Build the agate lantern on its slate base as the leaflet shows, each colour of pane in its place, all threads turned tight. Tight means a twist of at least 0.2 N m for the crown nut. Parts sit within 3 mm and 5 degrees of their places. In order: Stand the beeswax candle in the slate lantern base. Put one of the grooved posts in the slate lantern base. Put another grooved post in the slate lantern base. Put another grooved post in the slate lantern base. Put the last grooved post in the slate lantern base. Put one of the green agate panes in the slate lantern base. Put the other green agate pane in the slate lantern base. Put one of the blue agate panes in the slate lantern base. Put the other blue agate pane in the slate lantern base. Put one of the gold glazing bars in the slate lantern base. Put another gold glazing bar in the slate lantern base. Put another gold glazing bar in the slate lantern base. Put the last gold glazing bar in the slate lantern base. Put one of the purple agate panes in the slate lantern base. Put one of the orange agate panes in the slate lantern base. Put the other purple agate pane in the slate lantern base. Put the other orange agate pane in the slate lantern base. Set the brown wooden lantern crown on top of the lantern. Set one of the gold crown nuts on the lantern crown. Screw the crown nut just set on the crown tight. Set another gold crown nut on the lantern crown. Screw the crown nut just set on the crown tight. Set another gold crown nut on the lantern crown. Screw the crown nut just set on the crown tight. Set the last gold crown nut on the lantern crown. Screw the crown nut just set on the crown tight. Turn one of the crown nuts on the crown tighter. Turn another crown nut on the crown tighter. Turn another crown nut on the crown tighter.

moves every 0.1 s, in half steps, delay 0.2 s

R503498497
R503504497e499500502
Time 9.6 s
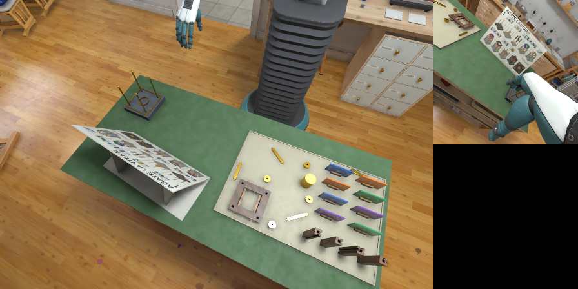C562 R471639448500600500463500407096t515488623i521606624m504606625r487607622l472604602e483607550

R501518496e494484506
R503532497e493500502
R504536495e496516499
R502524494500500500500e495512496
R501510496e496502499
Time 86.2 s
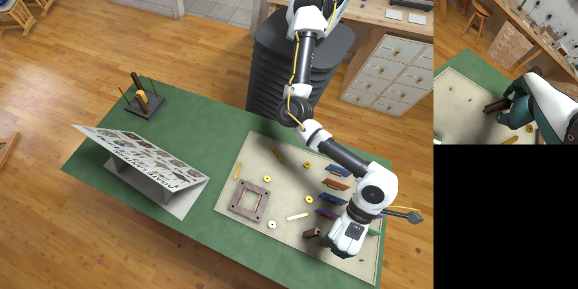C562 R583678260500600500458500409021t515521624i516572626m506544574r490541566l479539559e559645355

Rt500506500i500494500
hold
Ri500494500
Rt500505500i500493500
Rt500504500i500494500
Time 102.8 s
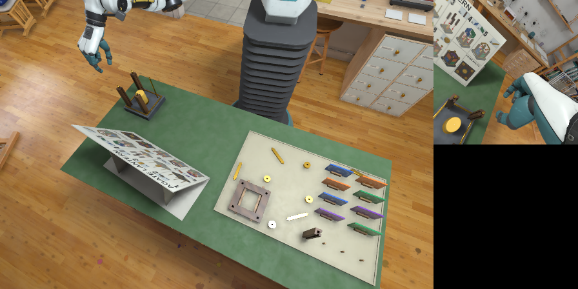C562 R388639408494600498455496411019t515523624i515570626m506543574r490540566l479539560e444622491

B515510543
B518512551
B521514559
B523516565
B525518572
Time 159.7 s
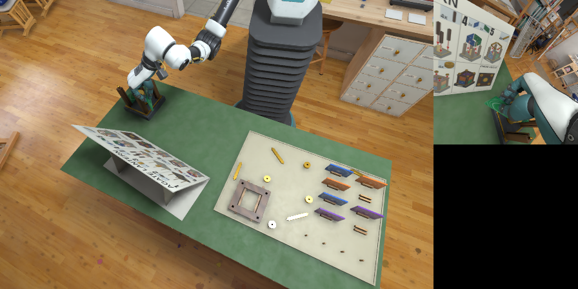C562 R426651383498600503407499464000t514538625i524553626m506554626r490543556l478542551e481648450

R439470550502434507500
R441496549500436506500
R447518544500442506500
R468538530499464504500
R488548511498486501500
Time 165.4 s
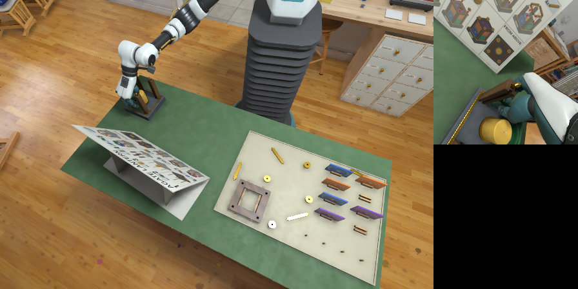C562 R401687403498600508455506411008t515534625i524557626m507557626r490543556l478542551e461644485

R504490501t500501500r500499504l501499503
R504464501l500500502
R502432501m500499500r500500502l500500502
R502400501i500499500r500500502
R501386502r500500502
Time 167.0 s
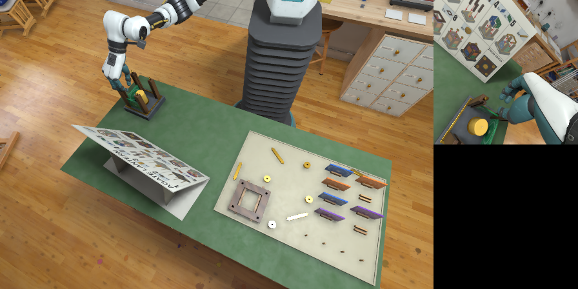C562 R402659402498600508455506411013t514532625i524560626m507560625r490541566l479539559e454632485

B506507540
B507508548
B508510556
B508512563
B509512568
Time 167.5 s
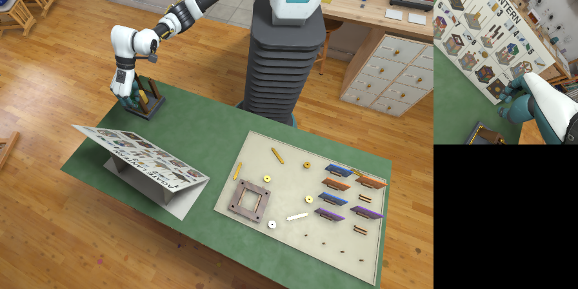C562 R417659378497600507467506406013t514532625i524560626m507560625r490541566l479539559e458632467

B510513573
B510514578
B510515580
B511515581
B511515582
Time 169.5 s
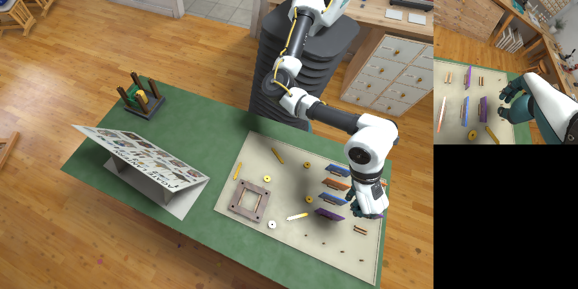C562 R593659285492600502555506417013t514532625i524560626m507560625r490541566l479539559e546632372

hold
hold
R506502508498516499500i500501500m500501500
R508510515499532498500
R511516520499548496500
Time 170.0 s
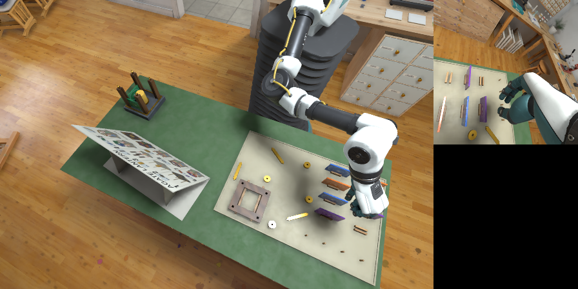C562 R592659285492600502555506417013t514532625i524560626m507560625r490541566l479539559e546632372

R514520521497558495500i500501500
R518524524497564497500
R518528524497566497500
R518534524497566497500
R516544524496562499500
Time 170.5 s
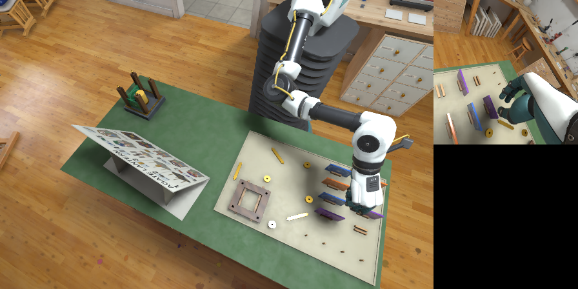C562 R595664289497600503514503401014t514532625i524561626m507561626r490541566l479539559e551642376

R514560521496554499500
R513574519498544499500
R507576512499528502500
R503564505499510502500
R499548504
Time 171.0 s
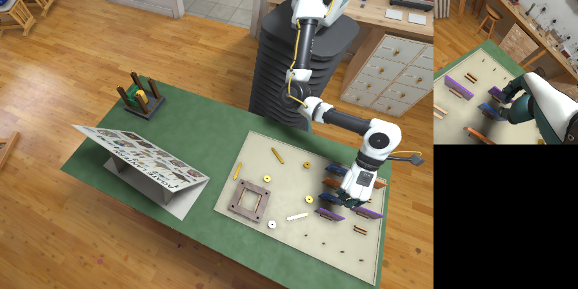C562 R599679294500600500462501408014t514532625i524562626m507561626r490541566l479539559e568655383

R499532504
R501516504
R501502502
hold
hold
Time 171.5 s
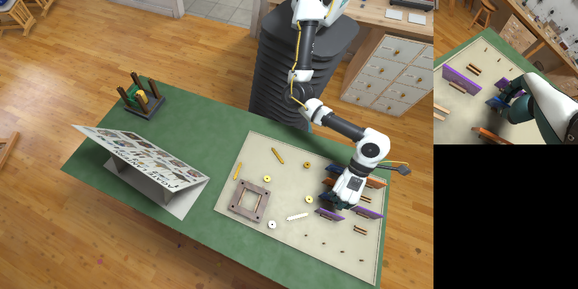C562 R600691295500600500458500409014t514532625i524562626m507561626r490541566l479539559e571659387

hold
hold
R501494502
hold
R501494502
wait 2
R499498502t501507500i500494500m500494500
R498498501498502499500
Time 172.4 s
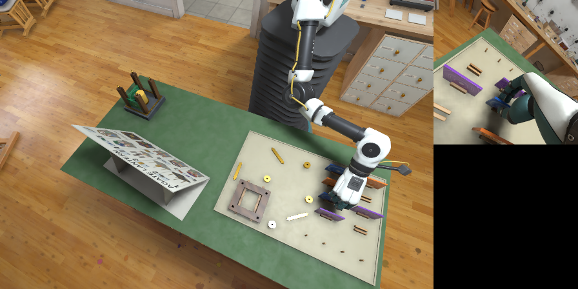C562 R600691295500600500458500409014t514532625i524562626m507561626r490541566l479539559e571659386

Rt500507500i500494500m500494500
R499496504t500507499i500493499m500494499
Rt500504499i500497499m500498499
Rt501509497i499497499m499497498r500500499l500500499
Rt501514495i498496498m499495497r500500497l500500497
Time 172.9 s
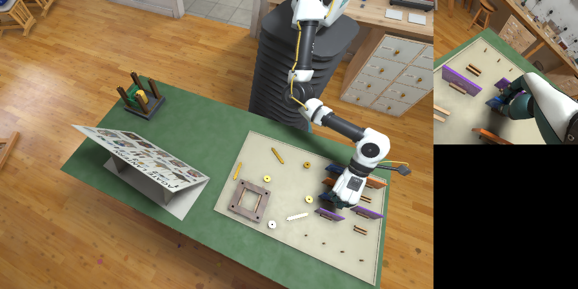C562 R600691294500600500457500410002t515538625i524555626m507555626r490541566l479539559e571659387

Rt501516494i498494497m499493496
Rt501514495r500500497
R501492502i499492497r500500497l501501498
R501478502l501501498
R499458502r500500497l501501498
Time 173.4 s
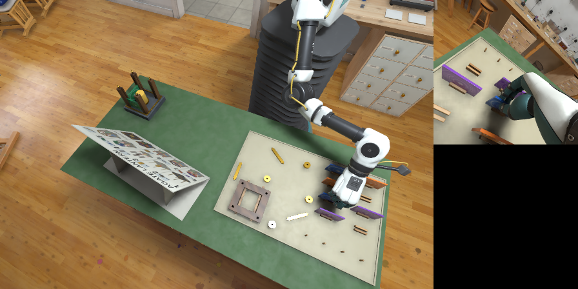C562 R600691294500600500457500410000t515540625i524555625m506555625r490541563l479540556e571659387

R499432502t502514495i498493498r500500497l500500498
R499410504
R501392502r500501497l500500498
R499382502
R501380502
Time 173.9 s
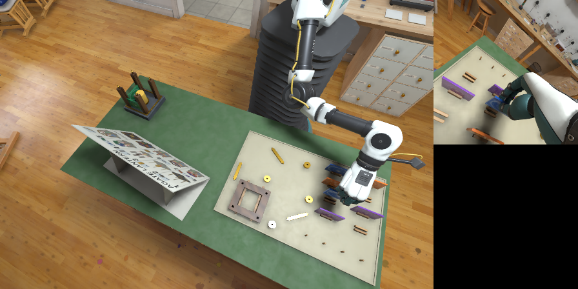C562 R600676294500600499457499410000t515540625i524555626m506555625r490540559l479540553e570656383

R499384502r499501499l500501499
R501402504
R499430504
R499460502
R499482502
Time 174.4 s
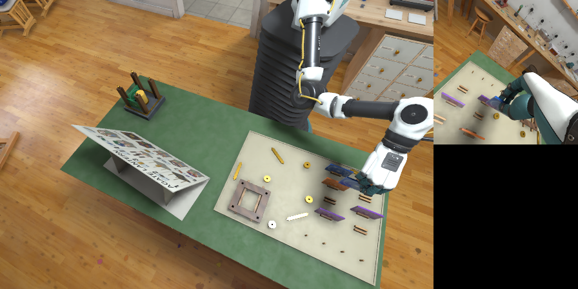C562 R600648295500600500457500410000t515540625i524555626m506555625r490542557l478541552e574646374

hold
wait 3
R503498505
hold
hold
hold
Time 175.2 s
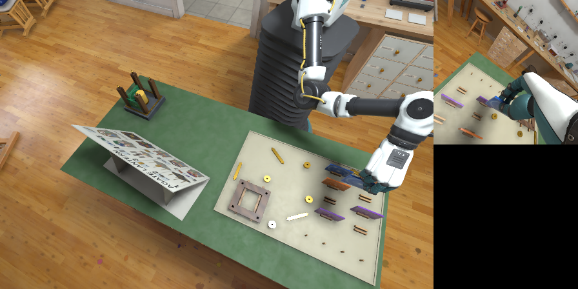C562 R600645295500600500457500410000t515540625i524555626m506555625r490542557l478542551e576644373

B500500498
B500500493
B499499485
B499498477
B498497469
B498497460
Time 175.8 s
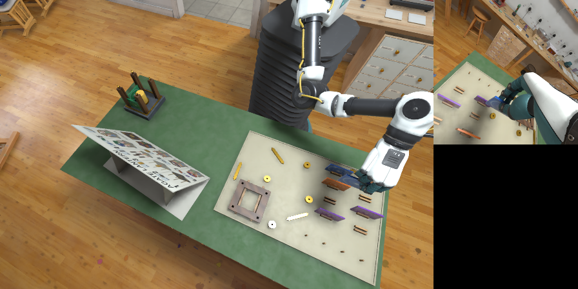C562 R596646295500600500455500411000t515540625i524555626m506555625r490542557l478542551e573644373

B497497453
B497496447
B497496440
B497495435
B496495430
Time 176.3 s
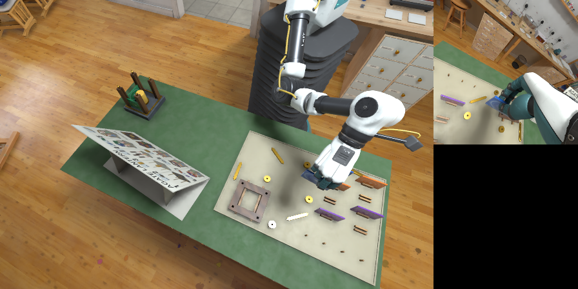C562 R565646298500600500442500419000t515540625i524555626m506555625r490542556l478542551e555644379

B496495427
B496495423
B495494420
B495494418
B496494418
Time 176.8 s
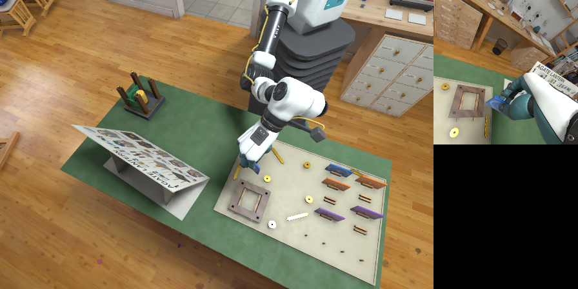C562 R516646314500600500422500437000t515540625i524555626m506555625r490542556l478542551e528644394

B496494416
B495494417
B495494419
B495494422
B496495425
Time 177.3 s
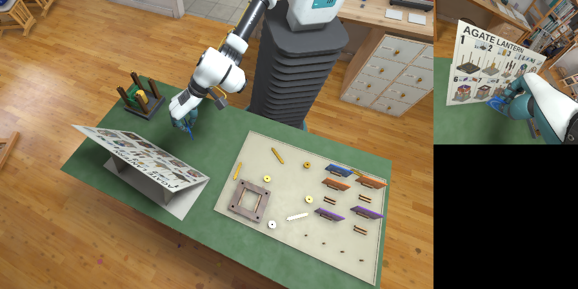C562 R466646348500600500407500464000t515540625i524555626m506555625r490542557l478542551e502644421

Ri498492497m499494498r500501499l500500499 B496495428
B496495433
B497496438
B497496444
B497496450
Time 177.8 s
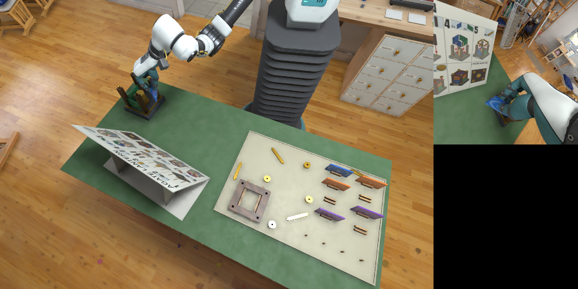C562 R432646391500600500400500491000t515540625i523555626m506556626r490543556l478542551e487644451

B498497457
B498498465
B499498472
B499498480
B499499489
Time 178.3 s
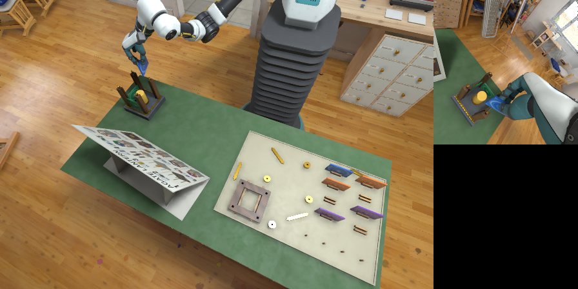C562 R417646423500600500400500509000t515540625i523555626m506555626r490543556l478542551e482644472

hold
hold
hold
hold
hold
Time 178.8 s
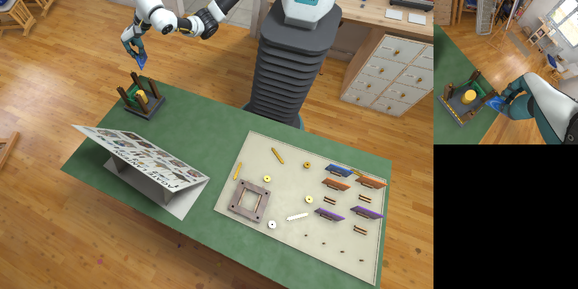C562 R414646430500600500401500513000t515540625i523555626m506555626r490543556l478542551e481644477

hold
R502492499500486500500m500493497
R503490497502470501500
R502488494501454502500
R500486492501444502500
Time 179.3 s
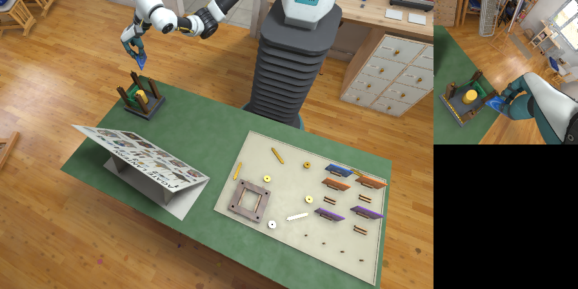C562 R414645429500600500400500506000t515540625i523555626m506555626r490543556l478542551e481644477

R500484492503440503500
R500486492501438502500
R501488490501438502500
R502490492501438502500
R500494492499438504500
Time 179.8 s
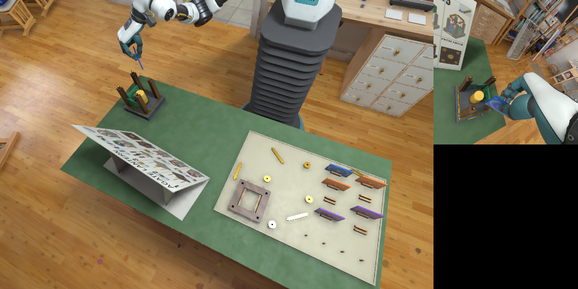C562 R414643427497600502410498456000t515540625i523555626m506555626r490543556l478542551e475640492

R500498492499438504500
R500512492499444504500
R500528492499452502500
R501542496498470501500
R501544498498488501500
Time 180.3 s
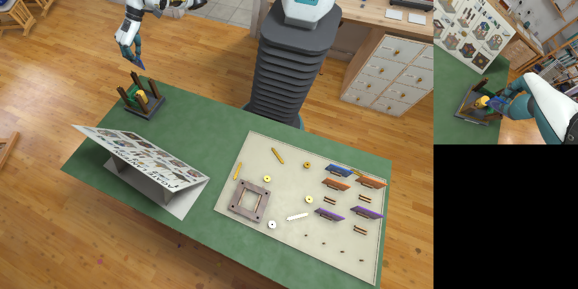C562 R413645425493600500446496416000t515540625i523555626m506555626r490543556l478542551e470630506

R502536501
R504526501
R504512501
R502502501
hold
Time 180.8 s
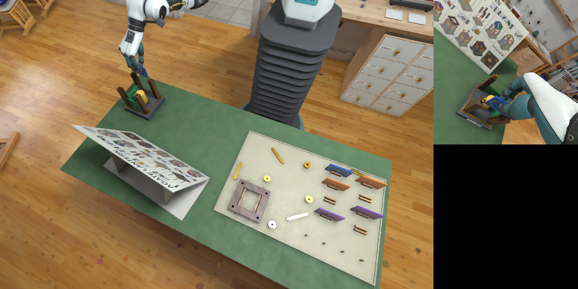C562 R413655425492600499454496411000t515540625i523555626m506555626r490543556l478542551e471631510

hold
R504496499499500502500
R507498498500498506500t501513495m500493496
hold
hold
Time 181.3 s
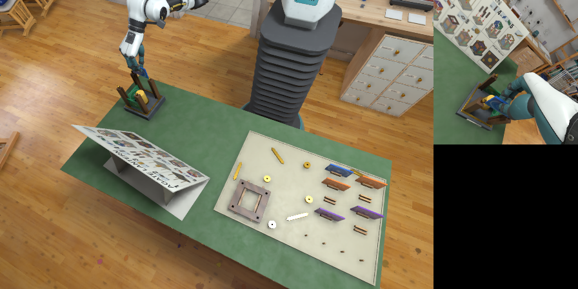C562 R413655424491600499455495411000t515540625i523555626m506555626r490543556l478542551e472631510

hold
hold
hold
R501496502
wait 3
R504494499500502500500
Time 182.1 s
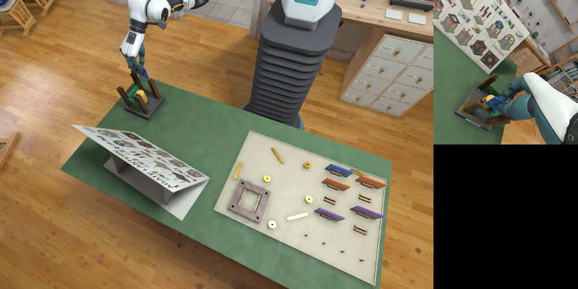C562 R413656424490599499455494411000t515539625i523554626m507555625r490543556l478542551e472631511

R504494499501502498500
hold
hold
hold
R502498499
hold
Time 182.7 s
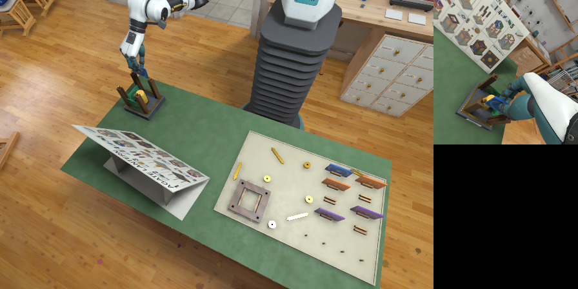C562 R413655424491600499454495411000t515539625i523554626m507555625r490543556l478542551e472632510

R502498501
hold
R502500501
R502504499
R504502499
R506498500499500498500
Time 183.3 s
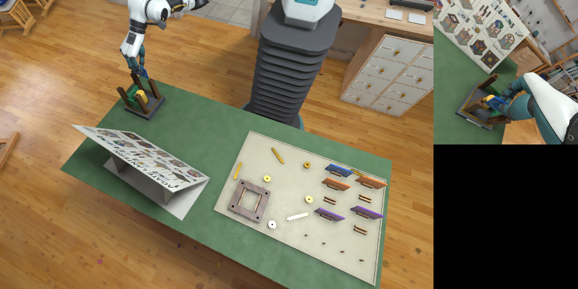C562 R413656424491600499454495411000t515539625i523554626m507555625r490543556l478542551e472632510

R504498501497500495500
R499500504496502493500
R497502503496502493500
R497502503496500493500
hold
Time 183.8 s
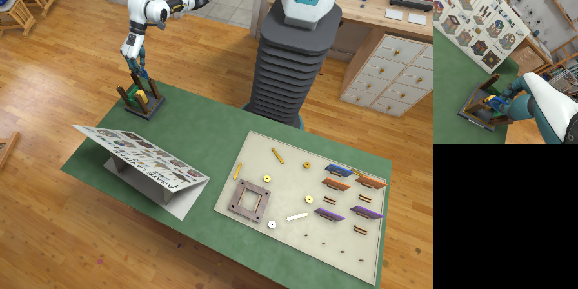C562 R413657424494600497454495411000t515539625i523554626m507555625r490543556l478542551e472632510

hold
hold
hold
R502516501
R502536501
R504554501496500501500
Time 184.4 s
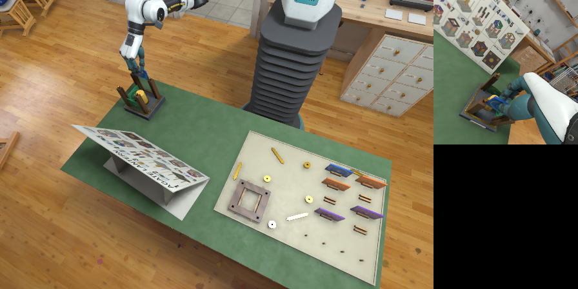C562 R413658424498600496454495412000t515539625i523554626m507555625r490543556l478542551e472631510

R503562503493500504500
R505568506485500508500
R505566506480500511500
R505562506480500511500
R505556504483500509500
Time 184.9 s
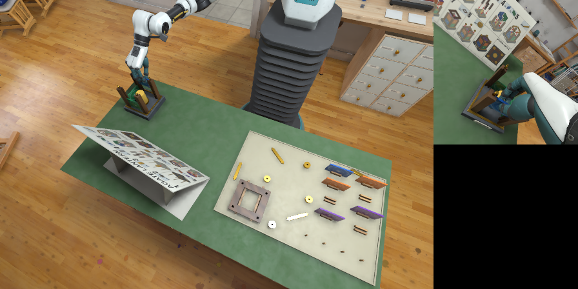C562 R412673425495599490454489412000t515539625i523554626m507555625r490543556l478542551e475636514

R504538501488500507500
R504522501
Rt502514496
hold
R502498499
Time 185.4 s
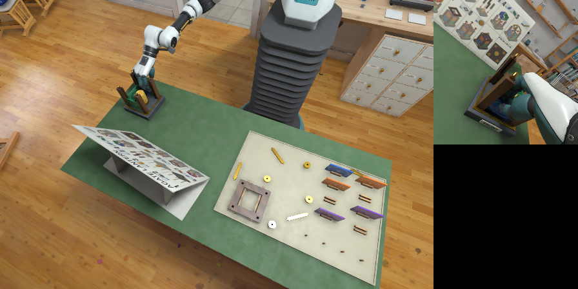C562 R413686425488597477455474414000t515540624i523555626m507555625r490543556l478542551e479641519

hold
hold
R502496501t502510497i499494498m499494498
Rt501503499i500498499m500498499
Rt500499500i500501500m500501500
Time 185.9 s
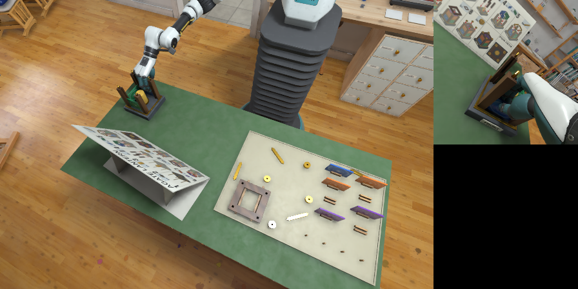C562 R413686425488597478455475414000t515540625i523555626m507555625r490543556l478542551e479641519

Rt500497500i500503500m500503500
Rt500495500i500505500m500505500
Rt500493499i500506499m500506499r500498504l500499504
Rt500495499i500503499m500503499r500499504l500498504
Rt500498500i500501500m499501500r500498507l501498508
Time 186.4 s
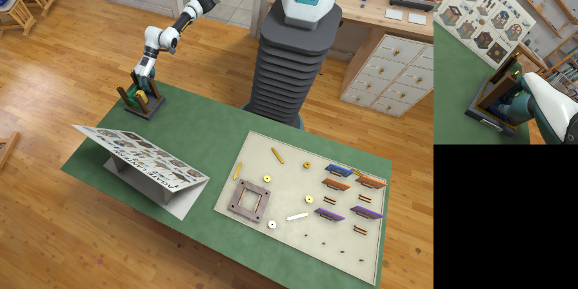C562 R413686425488597477455475414006t515537625i524558626m507558626r490543556l478542551e479641519

R502492501i500499500
R502466499r500500504l501499506
R502434499m500499500r500500502l500500506
R502402501r500500502l500500504
R504388501l500500501
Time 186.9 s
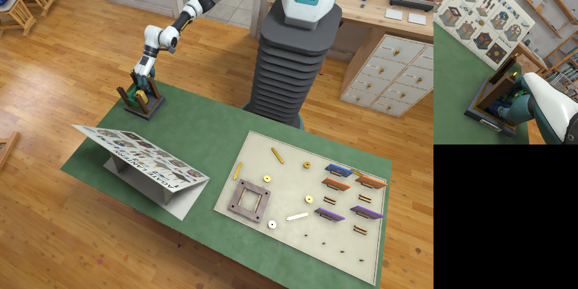C562 R413684425488597477455475414013t515533625i524561625m506561626r490540563l479539559e478639520

R504400499r500500501l500500499
R504430499l500500498
R504462499
Rl501500498
hold
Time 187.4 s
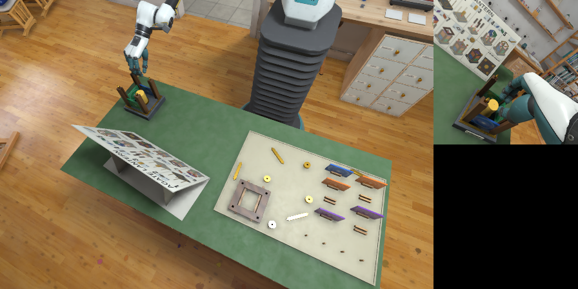C562 R413660425488597477455474414013t515533625i524561625m506560625r490541565l478539562e470613526

hold
hold
B500501504
B500502513
B500503522
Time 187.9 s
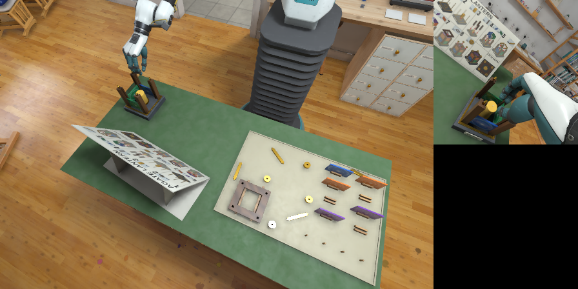C562 R413659425489597477455475414013t515533625i524561625m506560625r490541566l479539560e469609526

B499504531
B499505540
R504496501 B499506548
B499507555
B499508562
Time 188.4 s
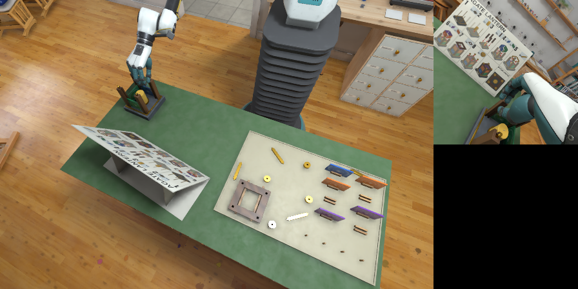C562 R422659405491597476465474410013t515533625i524561625m506560625r490541566l479539560e467609514

B499509569
B498509572
B498510577
B498511580
B499511581
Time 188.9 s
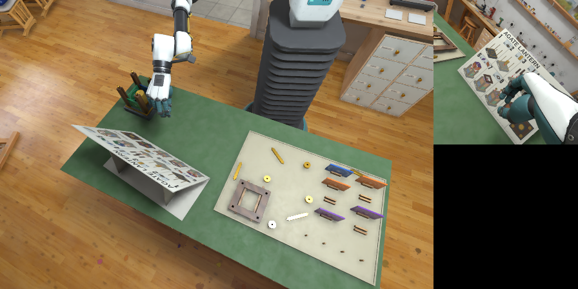C562 R451659365497597475489475404013t515533625i524561625m506560625r490541566l479539560e467609484

B499510582
B498510580
B498510579
B498510576
B498510574
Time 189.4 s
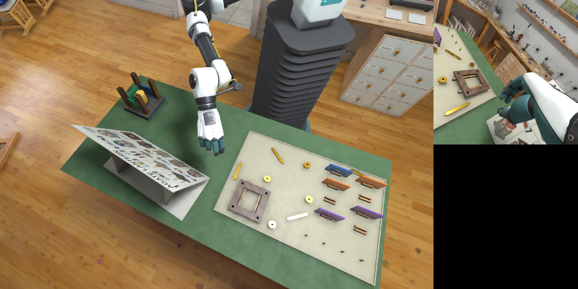C562 R499659328505597475518475405013t515533625i524561625m506560625r490541566l479539560e478609446

B499509568
B499508563
B499507555
B499506548
B499505540
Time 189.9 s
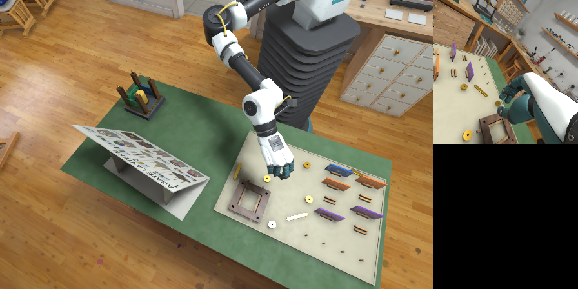C562 R547659309511597477542475413013t515533625i524561625m506560625r490541566l479539560e497609417

B499505532
B500503523
B500502514
hold
hold
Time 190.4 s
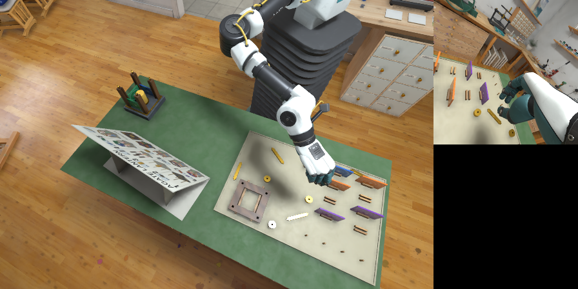C562 R571659305514597479553475419013t515533625i524561625m506560625r490541566l479539560e510609404

hold
hold
hold
R520502510503512503500t500499499i500501500m500501500
R538506518505526504500
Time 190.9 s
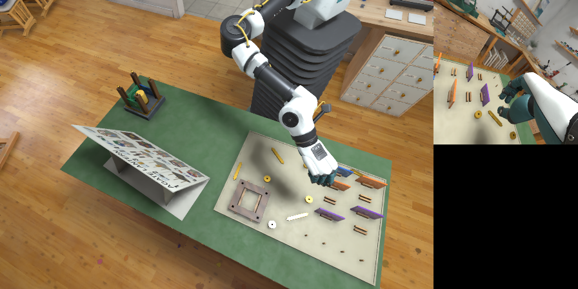C562 R572659305514597479553475419013t515533625i524561625m506560625r490541566l479539560e511609403

R554508523508534502500t500499500
R557508524509540505500
R562510523509542505500
R566512524510544503500
R569514527511546504500
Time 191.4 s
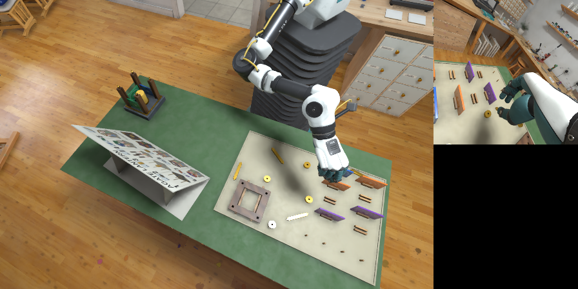C562 R582662309506598482530481406015t515532625i524562625m506561625r490541566l479539560e524638405

R571516528511548504500
R580526533515554500500
R585540537517560499500
R581558535515556500500
R568578529511546499500
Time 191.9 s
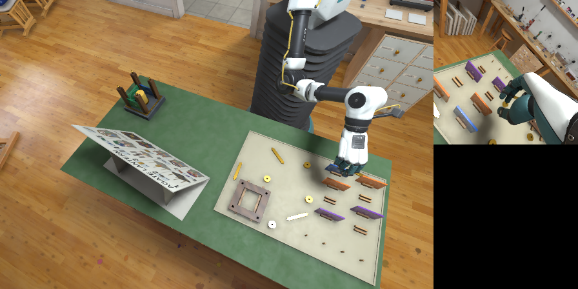C562 R601668317500600493485493401015t515532625i524562625m506561625r490541566l479539560e568662406

R540582519507528498500
R514572509
R501554504500502500500
R499538502
R501518502
